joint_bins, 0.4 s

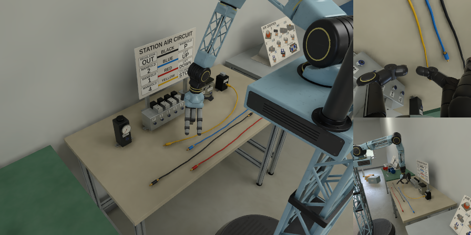R joints 23 75 27 112 -107 18 -54, 597 55 89, 6 14 -99, -83 56 3, 17, tips 0 -22 158, 30 125 157, 0 19 160, -30 124 158. Torso joints 904. Base. Camera -213 828 1008, 59 -50 -63, -65 -76 0

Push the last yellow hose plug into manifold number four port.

93 132 124 118 145 121 91 29 128 128 128 128 128 128 128 128 128 128 128 128 129 128 128 128
